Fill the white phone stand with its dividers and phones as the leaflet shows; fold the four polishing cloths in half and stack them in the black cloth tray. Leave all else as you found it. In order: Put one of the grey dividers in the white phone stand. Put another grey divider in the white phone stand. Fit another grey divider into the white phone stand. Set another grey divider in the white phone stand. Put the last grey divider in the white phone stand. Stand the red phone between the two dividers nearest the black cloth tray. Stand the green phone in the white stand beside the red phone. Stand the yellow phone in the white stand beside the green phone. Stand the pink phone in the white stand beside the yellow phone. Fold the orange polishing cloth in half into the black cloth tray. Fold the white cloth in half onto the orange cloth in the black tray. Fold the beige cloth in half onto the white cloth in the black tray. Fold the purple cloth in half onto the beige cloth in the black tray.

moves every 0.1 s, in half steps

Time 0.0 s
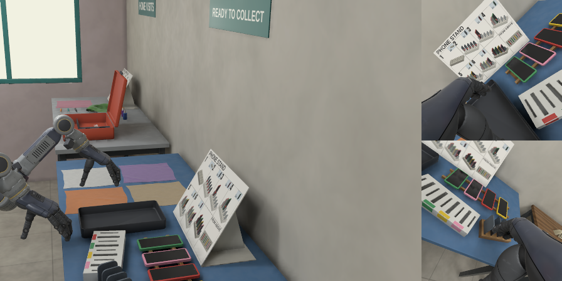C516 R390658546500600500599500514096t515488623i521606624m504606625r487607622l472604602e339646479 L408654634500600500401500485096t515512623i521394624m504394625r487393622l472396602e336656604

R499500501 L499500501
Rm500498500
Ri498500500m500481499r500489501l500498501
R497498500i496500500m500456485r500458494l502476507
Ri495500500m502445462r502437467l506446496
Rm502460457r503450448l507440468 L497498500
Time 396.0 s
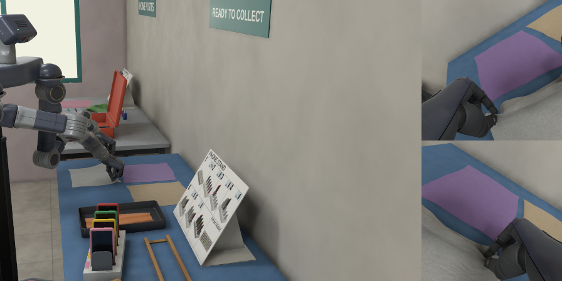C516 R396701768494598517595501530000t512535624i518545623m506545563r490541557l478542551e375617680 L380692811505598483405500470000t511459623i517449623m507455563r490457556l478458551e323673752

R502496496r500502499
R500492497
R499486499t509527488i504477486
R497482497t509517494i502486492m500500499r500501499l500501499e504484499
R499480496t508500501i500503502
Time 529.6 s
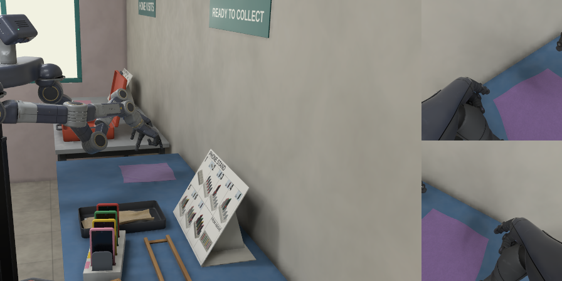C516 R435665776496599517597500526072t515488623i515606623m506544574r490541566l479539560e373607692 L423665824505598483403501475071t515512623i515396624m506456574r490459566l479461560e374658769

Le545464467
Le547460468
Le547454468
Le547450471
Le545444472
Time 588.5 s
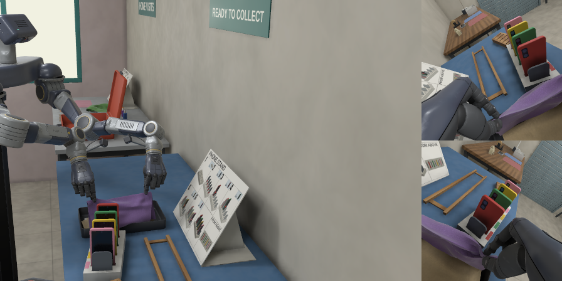C516 R400672640517598504532499405000t516535625i520550625m506545563r490543556l478542551e350599598 L447670654484598493469501595000t515470625i518456623m507455562r490457556l478458551e381625714

R493514520503500500500 L493514520503500500500
R494512517 L492512515
R495508513 L495508513
R495504507 L497504508
R497502503
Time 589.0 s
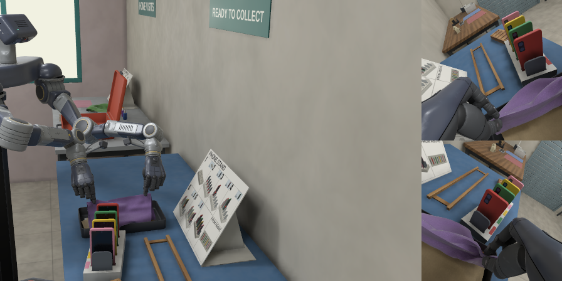C516 R399675643517598505532500405000t516535625i520550625m506545563r490543556l478542551e352602599 L447672657484599495469500595000t515470625i518456623m507455562r490457556l478458551e379629714

R499500501
hold
hold
hold
hold
R497502506 L497504506
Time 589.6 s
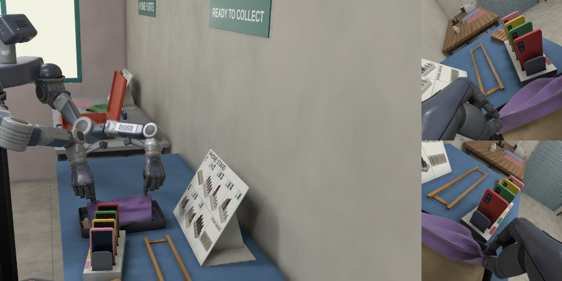C516 R399675643517598505532500405000t516535625i520550625m506545563r490543556l478542551e352602599 L447672657484599495469500595000t515470625i518456623m507455562r490457556l478458551e379629714

R494506511 L494508511
R494510517 L492512515
R493512520 L492514518
R493514520 L492514521
R492516521e516510515 L492516521
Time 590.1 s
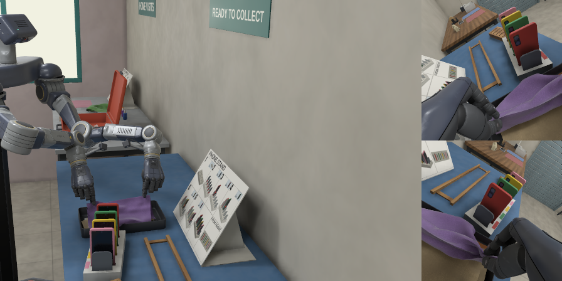C516 R398678647517598505532500405000t516535625i520550625m506545563r490543556l478542551e355605602 L445676661484599495469500595000t515470625i518456623m507455562r490457556l478458551e376633715

R492514521e515510513 L493516520
R493514520e512514513 L492516521
R492514518e512512513 L492514521
R491514519 L492516521
R493514520 L493516520
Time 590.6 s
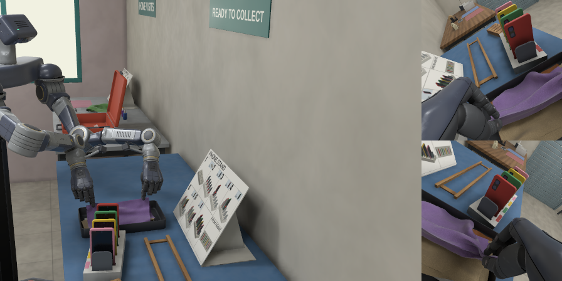C516 R396682652517598505531500405000t516535625i520550625m506545563r490543556l478542551e358608606 L443681667484599495469500595000t515470625i518456623m507455562r490457556l478458551e374639716

R493514520 L493516520
R493514520 L493516520
R493514520 L492518518
R492514518 L492518518
R492514518 L492518518
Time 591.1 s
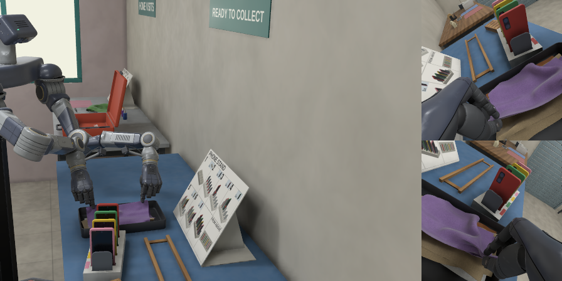C516 R394687657517598505531500405000t516535625i520550625m506545563r490543556l478542551e361613610 L442686672484599495469500595000t515470625i518456623m507455562r490457556l478458551e371643718

R492514518 L492516518
R492516518 L493516520
R494516517e509508516 L495518518e494506503
R495514518 L494518517
R494514517 L494518517
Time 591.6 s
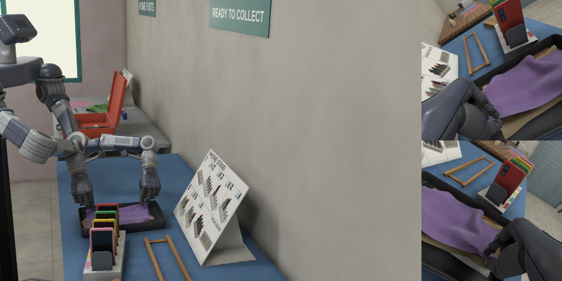C516 R393691662517598505532500405000t516535625i520550625m506545563r490543556l478542551e364616614 L440691676484599495469500595000t515470625i518456623m507455562r490457556l478458551e369646719

R494514517 L494518517
R494512514 L494514514
R495508510 L495510510
R497504506 L497504506
hold
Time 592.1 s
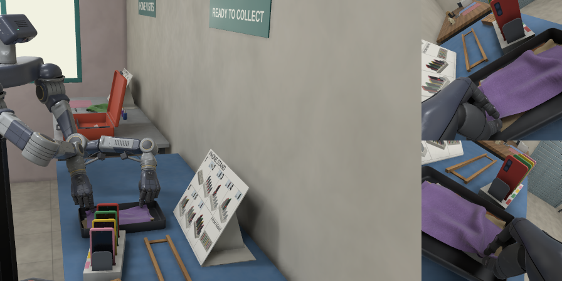C516 R392693664517598505531500405000t516535625i520550625m506545563r490543556l478542551e365619617 L440694679484599495469500595000t515470625i518456623m507455562r490457556l478458551e368648720

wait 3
Rt500514496i499488495m500500501r500499501l500500501 L499498499t501486496i502507497m500500501r500500501l500500501
R499496499t500506498i498497498m500499505r500500503l501499503 Lt500491498i499496500m500501505r500502504
R500496497t500499499i497512501m500500506r500498505l501498507 L499496499t500497499i497485502m500501507r500502508l501502505
R500494497t501496500i499511500m500498508r500498508l500498505 L500494497t500499500i497481503m500502509r500502508l501502507
R500494497t501494501i499512500m500499507 L499492496i497483500m500501507l501502506
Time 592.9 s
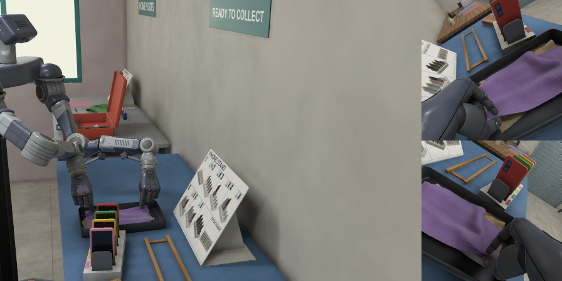C516 R392693664517598505532500405001t515535624i516558626m507544569r490541561l478540556e364619616 L440693678484599495469500595002t515467624i517444625m507456570r490459563l479460556e368648720

R499492499i499505500m500499504r500499505l500500502 L499492499i499493500m500500502l500501504
R499492501t500499500m500501502r500500502 L499490501m500499502r500500501
R499490501i500499500r500500501l501500502 L499486501
R499484501i500499500 L499482501
R497478500e503484497 L499478501
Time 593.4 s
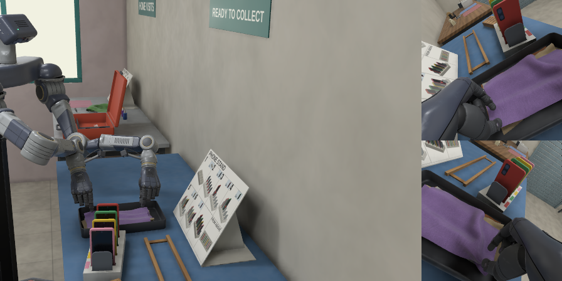C516 R393690663517598505532500405006t515532624i515562626m507544574r490540566l479539559e364617615 L440690678484599495469500595007t515469625i516437625m507456574r490460566l478461560e368647720

R499472501l500500501 L497470503
R498464504 L497464503
R496460504 L497458503
R497456506 L498456504
R498458504e504478499 L497458506
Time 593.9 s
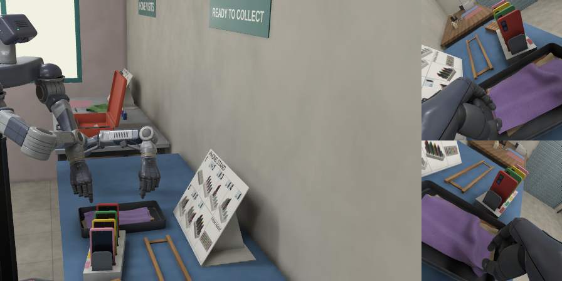C516 R392680664517598505532500405006t515532624i515562626m507544574r490540566l478539560e365613614 L440680678484599495469500595007t515469625i516437625m507456574r490460566l478461560e369645718

R497462506e506476500 L497462506
R497468506 L497468506
R498476504 L498476504
L497488503
R499498501
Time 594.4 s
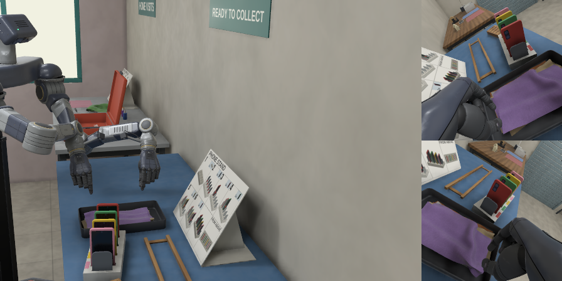C516 R392673665517598505532500405006t515532624i515562626m507544574r490540566l478539560e366609614 L439673679484599495469500595007t515469625i516437625m507456574r490460566l478461560e370643717

hold
hold
R497494503t500494500i500506500 L498494504t499506500i499495500
R495486507t500496500i500504500 L497486508500498500500t499504500i499496500
R495480510500498500500t500490500i500510500 L494478514t500510500i500490500
R495474513500496500500t500497500i500503500e508472503 L492474518500498500500t500503500i500497500
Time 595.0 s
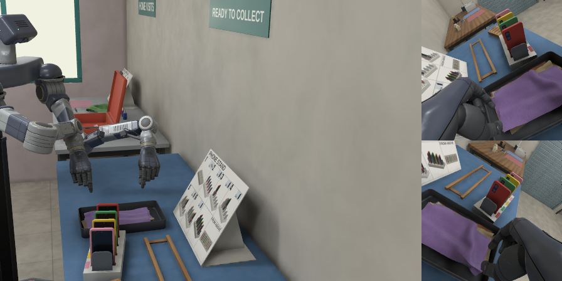C516 R392670666517598505532500405014t515526624i515568626m507544574r490540566l478539560e366608615 L439671681484599495468500595015t515474625i515432626m507456574r490460566l478461560e370643717

R494468514500496500500t500490500i500509500e512450510 L492468521500496500500t500509500i500491500e499494493
R494462517500494500500t500497500i500502500e514442512 L490462525500494500500t500502500i500498500
R492460524500492500500t500490500i500510500e512442516 L488460535500492500500t500510500i500490500
R490462528500490500500t500498500i500502500e513442523 L488462546500490500500t500502500i500498500
R490466531500488500500t500490500i500509500e511444527 L486468556501488501500t501510500i500491500
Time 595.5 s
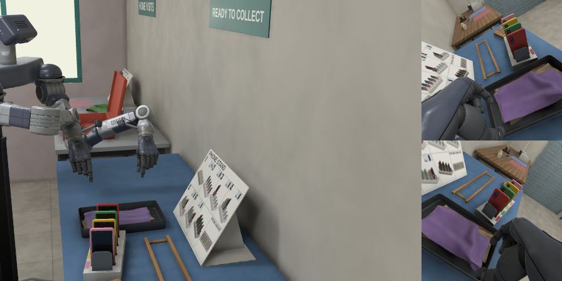C516 R390661671516598507539500408030t515516625i515578626m507544574r490540566l478539560e370594619 L437661689485599493462500592030t515484625i515422626m507456574r490460566l478461560e369643716

R490472534500486500500t500497500i499502500e510448529 L486472562501486501500t501502500i500498500
R491476535500484500500t500490500i499510500e507450529 L484476563500484500500t500510500i500491500
R490478534500484500500t500497500i500503500e504452529 L484478563500484500500t500503500i500497500
R490482534501482501500t500490500i500510500e503468524 L483480564501484501500t500510500i500490500
R493484531500484500500t500484500i500515500e505484517 L484484560501484501500t500516499i500484499
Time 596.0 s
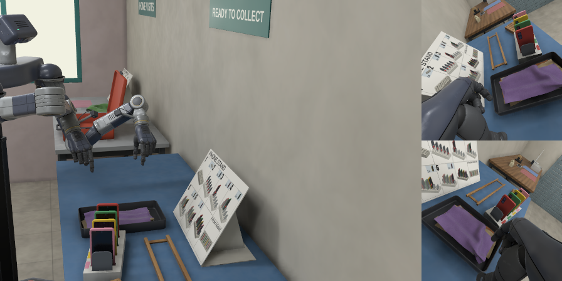C516 R388654680515598509552500415043t515507625i515587626m507544574r490540566l478539560e372581627 L433654706486599491448500586043t515493625i515413626m507456574r490460566l478461560e369646719

R496490520500490500500 L491490538500490500500t500516500i500487500e507518529
Rt500491499i500509499 Lt500510499i500492499e511528547
L499500501e512530554
Le512526554
Le512522554
